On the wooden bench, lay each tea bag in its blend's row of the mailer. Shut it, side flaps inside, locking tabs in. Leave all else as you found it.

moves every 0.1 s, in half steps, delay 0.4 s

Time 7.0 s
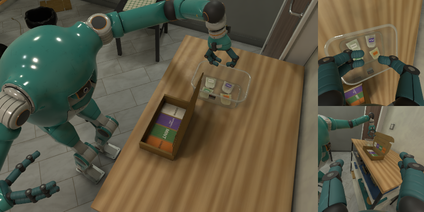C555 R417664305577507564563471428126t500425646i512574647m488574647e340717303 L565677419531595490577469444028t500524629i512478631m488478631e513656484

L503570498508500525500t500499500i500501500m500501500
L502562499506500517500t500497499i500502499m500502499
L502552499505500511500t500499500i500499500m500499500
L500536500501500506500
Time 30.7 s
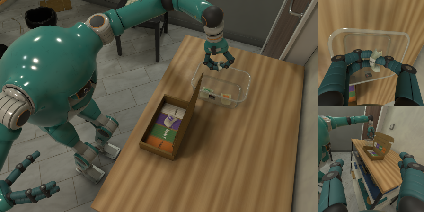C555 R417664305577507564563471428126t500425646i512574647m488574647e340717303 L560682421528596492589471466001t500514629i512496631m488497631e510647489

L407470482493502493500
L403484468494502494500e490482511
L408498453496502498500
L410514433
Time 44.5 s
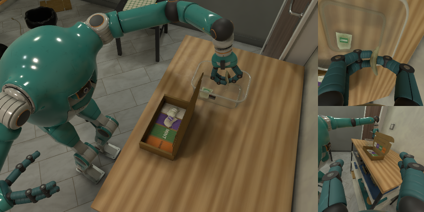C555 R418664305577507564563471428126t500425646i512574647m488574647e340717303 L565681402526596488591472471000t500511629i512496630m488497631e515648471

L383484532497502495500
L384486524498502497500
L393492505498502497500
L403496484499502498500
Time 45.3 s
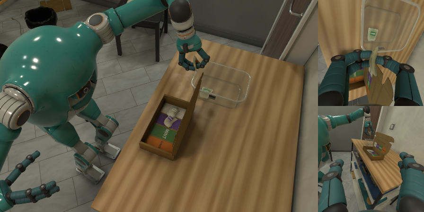C555 R417664305577507564563471428126t500425646i512574647m488574647e340717303 L531670408532593483588464470000t500511629i512496630m488497631e509642488

L449522393503504501500
L451524389503504501500
L453524388503502501500e489490378
L452524391503502501500e476476393
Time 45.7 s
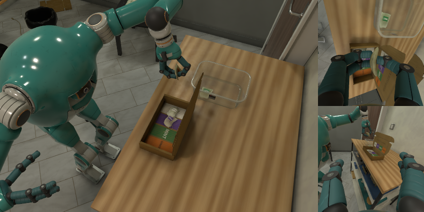C555 R417664305577507564563471428126t500425646i512574647m488574647e340717303 L514672397533593483588464468000t500511629i512496630m488497631e512639476

L457526400502502503500e472484400
L466530410504502507500
L484542428508502516500
L499554444510502527500
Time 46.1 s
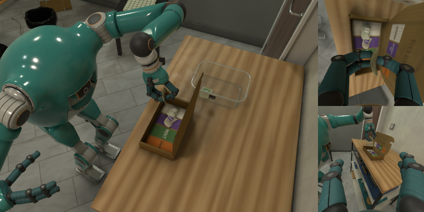C555 R418664305577507564563471428126t500425646i512574647m488574647e340717303 L503677373532594486587465465000t500511629i512496630m488497631e512638449

L511562460512502535500
L517564473514500534500
L514558484510500524500
L509548492504500514500
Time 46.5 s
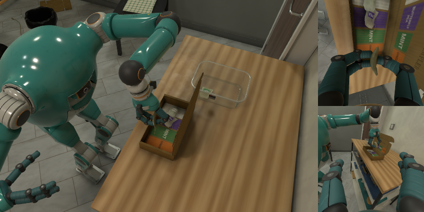C555 R417664305577507564563471428126t500425646i512574647m488574647e340717303 L496684353525596490589473463000t500511629i512496630m488497631e507639429

L507540496501500506500
L506534499
L503520498t500497498i500500499m500500499
L502508499t500503499i500492500m500491500
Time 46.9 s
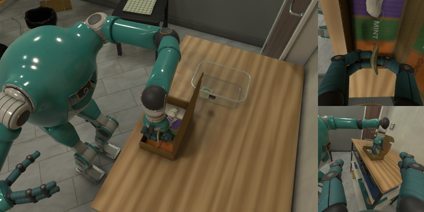C555 R418664305577507564563471428126t500425646i512574647m488574647e340717303 L498698347503600499592497461000t500511629i512496630m488497631e506649421

Lt500507500i500487500m500486500
Lt500508500i500488500m500486500
Lm500492500
Lt500502500
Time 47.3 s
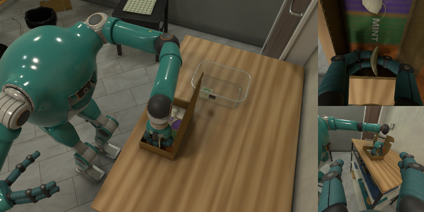C555 R418664305577507564563471428126t500425646i512574647m488574647e340717303 L499705347500600500592500461000t500511629i512495630m488497631e506653421

hold
hold
hold
L498492501t500504500i500497500m500496500
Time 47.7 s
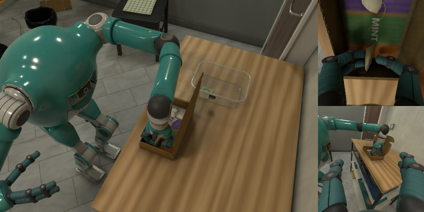C555 R417664305577507564563471428126t500425646i512574647m488574647e340717303 L499705347500600500592500461019t500519629i512483630m488483630e506653421

L497484502t500507500i500493500m500493500
L495478503
L493476504498500497500
L491466508495500489500
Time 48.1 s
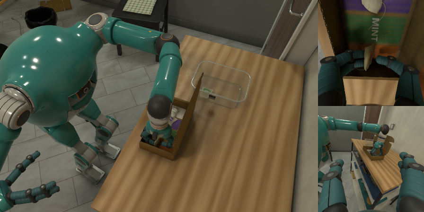C555 R417664305577507564563471428126t500425646i512574647m488574647e340717303 L499705347500600500592500461020t500519629i512482630m488482630e506653421

L488452515492500479500
L485436521488500470500
L486428530485500464500
L496432547487500471500
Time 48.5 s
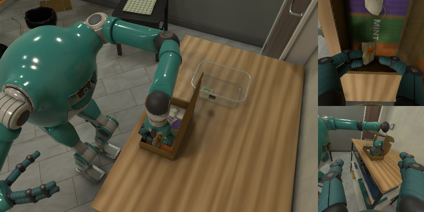C555 R417664305577507564563471428126t500425646i512574647m488574647e340717303 L498700347501600499592499461033t500526629i512475630m488476631e506651421

L511446564492502479500
L529462581495502489500
L540472595497500495500
L547476607497500499500
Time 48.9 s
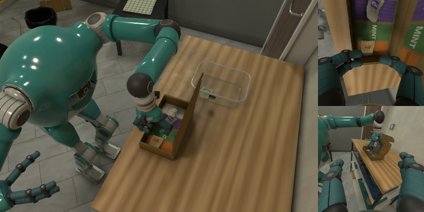C555 R417664305577507564563471428126t500425646i512574647m488574647e340717303 L496687351522597491589476462034t500526629i512475630m488475631e507641427

L546476610e510496623
L546476610500502500500e499496625
L548476609
L555480605500502500500
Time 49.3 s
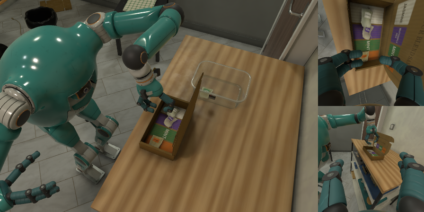C555 R417664305577507564563471428126t500425646i512574647m488574647e340717303 L501678368532593485586465463034t500526629i512475630m488475631e511636445

L562484598t500495500i500504500m500504500
L569488575501500502500i500505500m500505500
L576494552502500503500
L585506528505502504500t500499500i500501500m500501500
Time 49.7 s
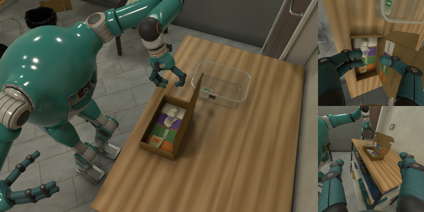C555 R417664305577507564563471428126t500425646i512574647m488574647e340717303 L512672392533593483585463463034t500526629i512475630m488475631e511636472

L593514506505502504500i500501500m500501500e507508489
L600522488505500504500t500501500i500501500m500501500
L601526481507500503500t500498499i500503499m500504499
L571538485507500503500t500499500i500501500m500501500
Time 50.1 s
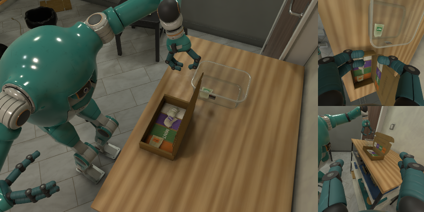C555 R417664305577507564563471428126t500425646i512574647m488574647e340717303 L527670409531594483586465462026t500522629i512479630m488479631e508639490

L534542491m500499500
L512532497i500499501
L502522499
hold
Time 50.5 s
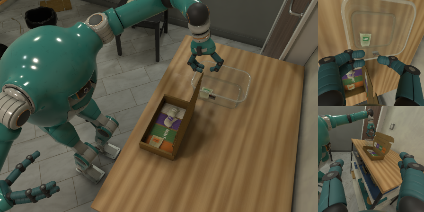C555 R417664305577507564563471428126t500425646i512574647m488574647e340717303 L548674408527595487586470460024t500522629i512480630m488481630e511642484

L500504500
hold
hold
L500508500500500504500
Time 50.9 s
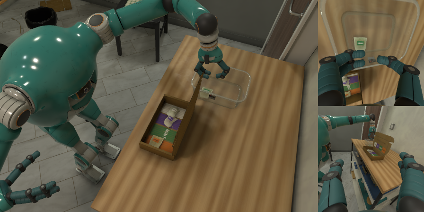C555 R417664305577507564563471428126t500425646i512574647m488574647e340717303 L553681408526596488587471459023t500521629i512480631m488480630e512645482

L501518497504500510500
L503534498508500516500
L503548498510500524500
L503560498511500526500
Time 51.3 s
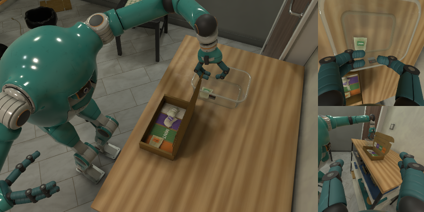C555 R417664305577507564563471428126t500425646i512574647m488574647e340717303 L553682408526596488587471459024t500521629i512480631m488480630e512645482

L502566496512500523500
L502564496510500520500
L502556499507500515500
L502544499502500508500
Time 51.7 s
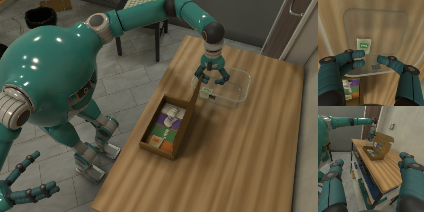C555 R417664305577507564563471428126t500425646i512574647m488574647e340717303 L553691407512599494590487458024t500521629i512480631m488480630e514648478

L502532499
L503516498
L509506495
L518502491
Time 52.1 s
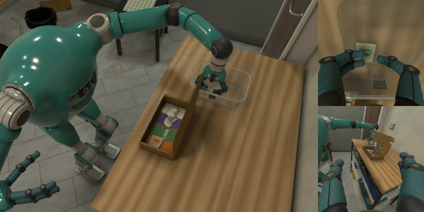C555 R418664305577507564563471428126t500425646i512574647m488574647e340717303 L553704407499600500591501458024t500521629i512480631m488480630e516654471

L523500488t500504500i500495500m500496500
L518494491t500512501i500486500m500487500
L509486495i500485500m500485500
L500486500m500491500
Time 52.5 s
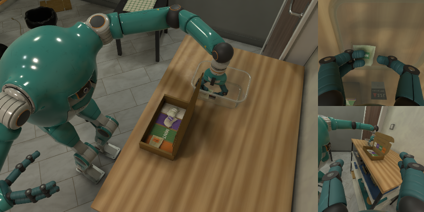C555 R417664305577507564563471428126t500425646i512574647m488574647e340717303 L554707406498600500591502458024t500521629i512480630m488480630e516656470

L494490501i500498500m500498500
L491496505i500502500m500502500e500488507
L490500506t500500499i500503500e499490510
L489502505
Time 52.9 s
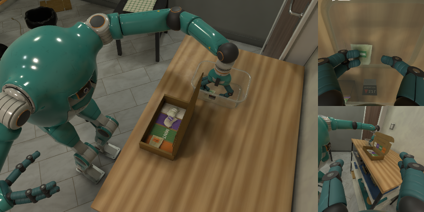C555 R418664305577507564563471428126t500425646i512574647m488574647e340717303 L557705405498600500591502458046t500531630i512467631m488468631e517655466

L490506504
L497510502
L498516501
L500520500
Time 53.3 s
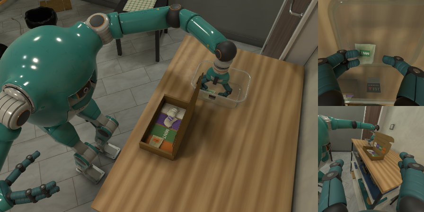C555 R417664305577507564563471428126t500425646i512574647m488574647e340717303 L555704406498600500591502458047t500533630i512468631m488468631e516654468

L500520500
L500512500
hold
Lt500497500i500504500m500504500
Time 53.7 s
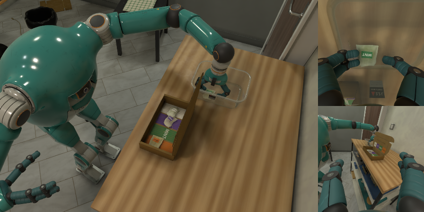C555 R417664305577507564563471428126t500425646i512574647m488574647e340717303 L554707406498600500591502458047t500533629i512468631m488468631e516654469

L500506500t500496501
Lt500495501i500505501m500505501
Lt500494501i500504501m500505501
Li500505500m500505500
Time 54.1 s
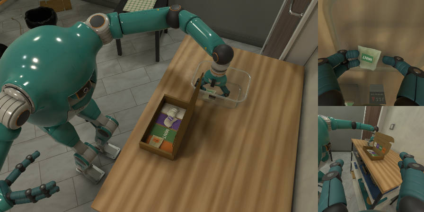C555 R417664305577507564563471428126t500425646i512574647m488574647e340717303 L554708406498600500591502458047t500533629i512468630m488469630e516655469

Li500505500m500505500
Lt500498500i500505500m500505500
Li500505500m500505500
Lt500498500i500504500m500505500
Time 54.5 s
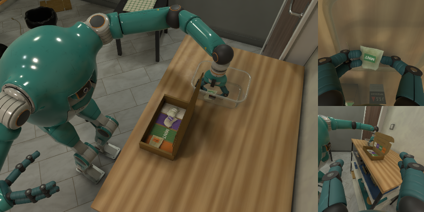C555 R417664305577507564563471428126t500425646i512574647m488574647e340717303 L554708406498600500591501458035t500526629i512474630m488474631e516655469

Lt500497501i500504501m500505501
Lt500497501i500504501m500504501
Lt500496501i500504501m500505501
Lt500496500i500505500m500505500
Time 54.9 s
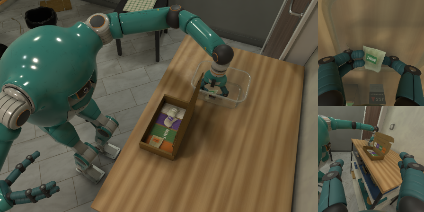C555 R417664305577507564563471428126t500425646i512574647m488574647e340717303 L554708406499600500591501458027t500524629i512480630m488480630e516655469

Lt500496500i500505500m500505500
Lt500496500i500505500m500505500
Lt500496500i500505500m500505500
Lt500496500i500505500m500505500
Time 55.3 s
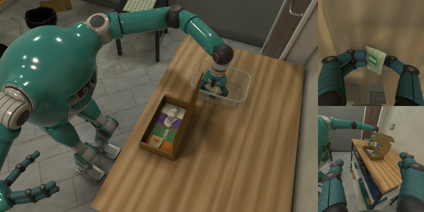C555 R417664305577507564563471428126t500425646i512574647m488574647e340717303 L554708406499600500591501458018t500520629i512484631m488486631e516655470

Lt500496500i500504500m500505500
Lt500496501i500504501m500505501
Lt500496501i500504501
Lt500496500i500505500m500505500
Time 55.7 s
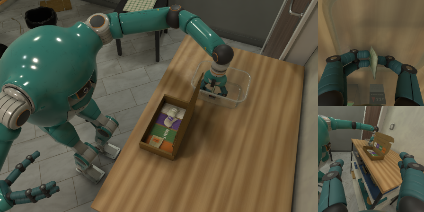C555 R417664305577507564563471428126t500425646i512574647m488574647e340717303 L554708406498600500591501458007t500515629i512490630m488492630e516655470

Lt500501500i500505500
Li500506499
Lt500498499i500501499m500502499
Lt500494498i500502498m500503498
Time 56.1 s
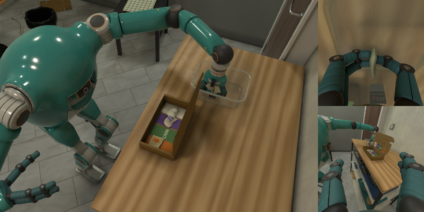C555 R417664305577507564563471428126t500425646i512574647m488574647e340717303 L554708406498600500591501458001t500512630i512493631m488495631e516655470

Lt500492497i500503497m500504497
L501504502m500505497
L501492502
L501478502t500494497i500504498
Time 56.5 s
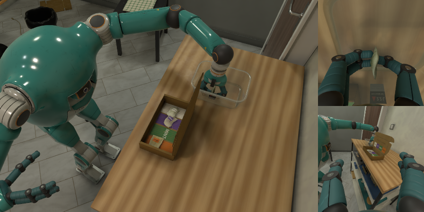C555 R417664305577507564563471428126t500425646i512574647m488574647e340717303 L554708406498600500591501458000t500513629i512496631m488497631e516655470

L500460500500500496500
L498448501498500492500
L498438501494500487500
L497432499490500480500
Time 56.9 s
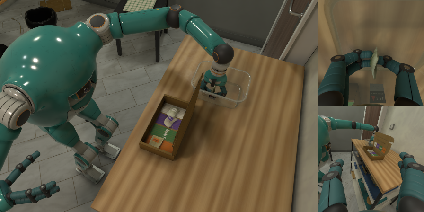C555 R418664305577507564563471428126t500425646i512574647m488574647e340717303 L554707406498600500591502458000t500511629i512496630m488497631e516655469

L496432500488500472500
L497436502487500471500
L497452502489500478500
L498470501493500485500
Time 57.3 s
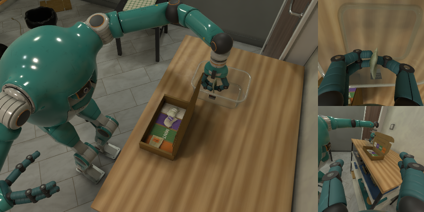C555 R418664305577507564563471428126t500425646i512574647m488574647e340717303 L554695406506600497591493458000t500511629i512495630m488497631e515651471

L500488500
L500496500499500498500
hold
hold
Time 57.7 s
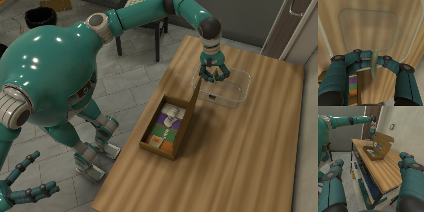C555 R417664305577507564563471428126t500425646i512574647m488574647e340717303 L554683406524596489587473460000t500511629i512495630m488497631e513646479

hold
hold
hold
L500488500
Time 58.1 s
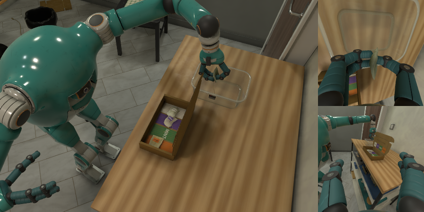C555 R417664305577507564563471428126t500425646i512574647m488574647e340717303 L554682406526596488587471460000t500511629i512495630m488497631e512645481

L497474499
L477462505499500498500
L453456512498500497500
L420462519495500496500
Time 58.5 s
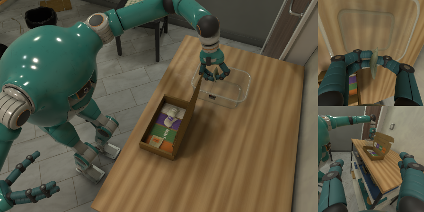C555 R417664305577507564563471428126t500425646i512574647m488574647e340717303 L554682406526596488587471460000t500511629i512495630m488497631e512645481

L393472521494500494500e474478553
L391484510494498494500
L401492492496498498500
L413502464499500498500
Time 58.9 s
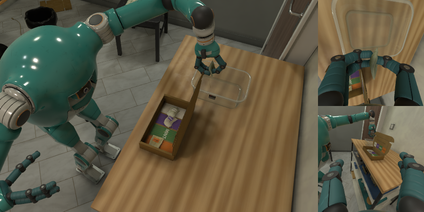C555 R418664305577507564563471428126t500425646i512574647m488574647e340717303 L547673408528595486586469460000t500511629i512495630m488497631e511642483

L422510438
L432518412501498502500
L441526396e522490383
L445530388503498501500e514492374
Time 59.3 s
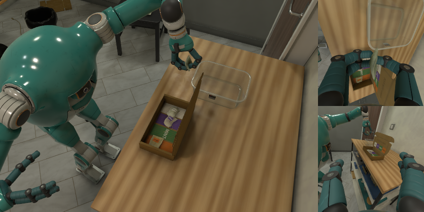C555 R417664305577507564563471428126t500425646i512574647m488574647e340717303 L525670408532593483585464462000t500511629i512495630m488497631e507639490

L450530388503498501500e504496373
L454530394502498503500
L462532404502500508500
L479544424508500516500
